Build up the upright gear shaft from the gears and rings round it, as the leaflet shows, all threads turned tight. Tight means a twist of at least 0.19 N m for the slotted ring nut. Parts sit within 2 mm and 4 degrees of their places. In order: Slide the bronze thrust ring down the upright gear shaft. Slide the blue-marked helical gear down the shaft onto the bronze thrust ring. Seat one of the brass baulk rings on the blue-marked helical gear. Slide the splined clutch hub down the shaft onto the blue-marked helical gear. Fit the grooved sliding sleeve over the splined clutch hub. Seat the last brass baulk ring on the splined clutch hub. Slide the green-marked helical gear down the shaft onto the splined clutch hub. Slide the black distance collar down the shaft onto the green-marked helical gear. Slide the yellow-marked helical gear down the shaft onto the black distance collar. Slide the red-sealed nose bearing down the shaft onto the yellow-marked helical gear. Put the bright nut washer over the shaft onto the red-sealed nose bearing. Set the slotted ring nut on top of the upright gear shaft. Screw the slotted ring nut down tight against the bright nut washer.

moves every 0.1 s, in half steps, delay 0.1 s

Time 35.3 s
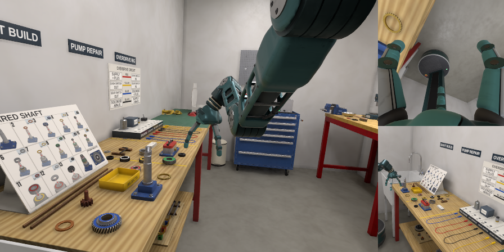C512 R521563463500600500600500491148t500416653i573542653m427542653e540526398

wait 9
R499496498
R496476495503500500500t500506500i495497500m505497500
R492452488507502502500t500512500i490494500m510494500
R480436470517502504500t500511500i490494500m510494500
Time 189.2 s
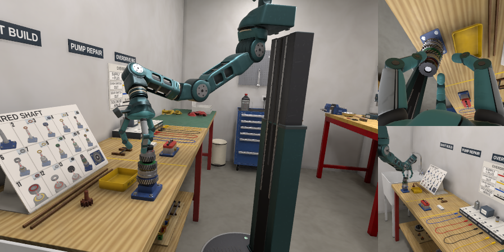C512 R460556432501600501453500588055t500459654i529517652m471516652e508509482

R507496499t500508498
Rt500510498
Rt500510498
R502498506t500509498
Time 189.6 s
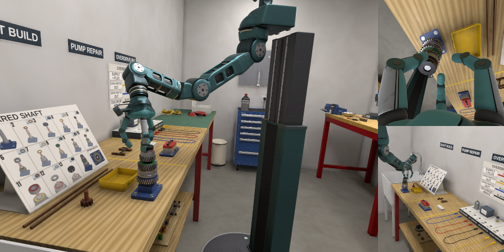C512 R461555432500600500454499589052t500463653i529517652m471516652e508509482

R505498496
R510498487t500509498
R533498490t500508498
R555498503t500505499
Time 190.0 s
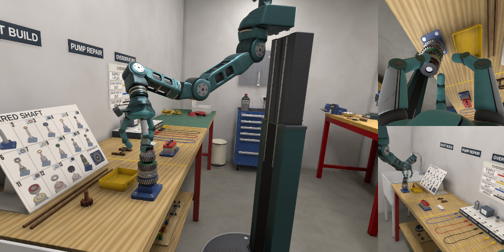C512 R462555430500600500454500589048t500469652i529517652m471516652e509510481

R552502527
R532500544t500502499
R504498536t500501500
R483500514t500501500
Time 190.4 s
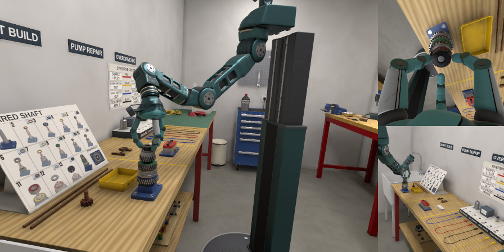C512 R470555434499600500453500589048t500470652i529517652m471516652e514518484

R471502491t500501500
R460502479t500502499
R450502482
R448504492t500507498
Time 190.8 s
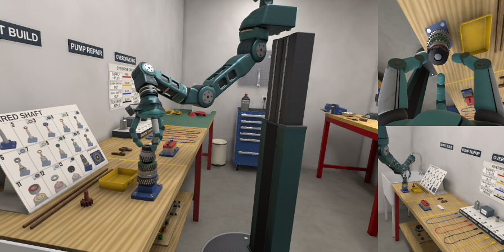C512 R467555433500600500452500588053t500462653i529517652m471516652e510513482

R463502506t500509498
Rt500511498
hold
R504498505t500511497
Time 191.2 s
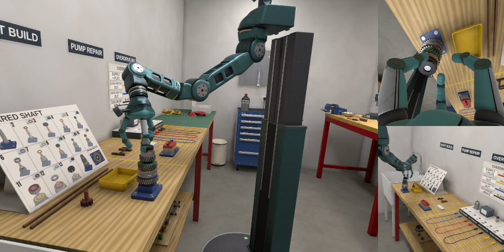C512 R460555432500600500453500589053t500463653i529517652m471516652e508509482

Rt500511497
R502498506t500511497
R502498499
R508498491
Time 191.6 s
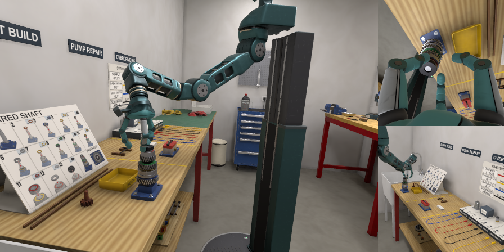C512 R461555431500600500454500589050t500466653i529517652m471516652e508509482

R533498493
R556498504
R556500528t500503499
R534500545
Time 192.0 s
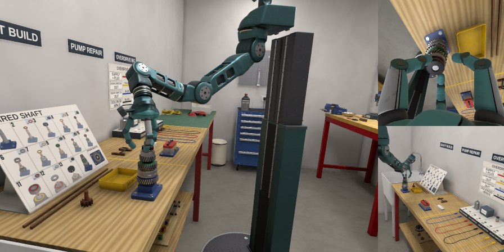C512 R466555430500600500454500589048t500470652i529517652m471516652e512513481

R504498536t500502499
R483500514
R472502492t500501500
R466502482t500502499
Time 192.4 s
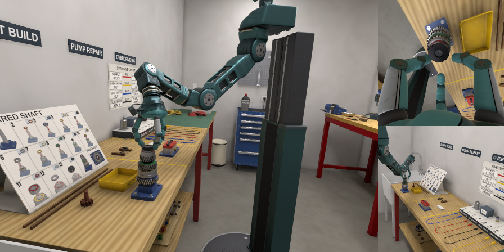C512 R470555436501600500453500588049t500468652i529517652m471516652e513517484

R457502481t500504499
R457502490
R466502500
Rt500509498
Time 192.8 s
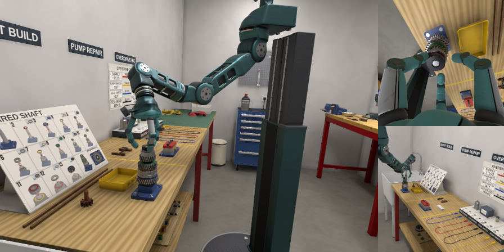C512 R464555431500600500453500588053t500463653i529517652m471516652e509511482

Rt500511498
R501498507
R500498506t500506498i498499500m502499500
R496500498t500502499i496498500m503498500
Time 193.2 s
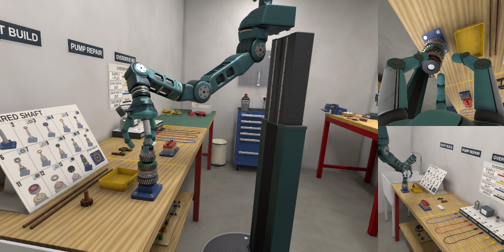C512 R463555431500600500454500589052t500463653i529517652m471516652e509511482

R496500490t500501499
R516498488i496498500m503498500
R536500493i496498500m503498500
R531502497i496498500m500500501
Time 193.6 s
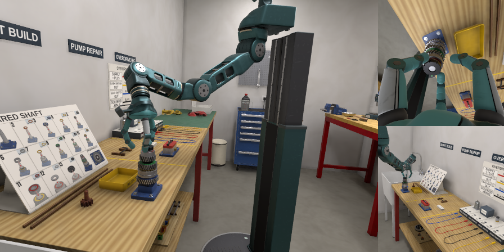C512 R463555430500600500454500589047t500464652i526515652m474515652e509510481

Ri496498500m499501500
R502500499i496498500
R497502500500504500500t500503499i496498498m505497498
R500500500500526500500t500512497i486492493m516491494
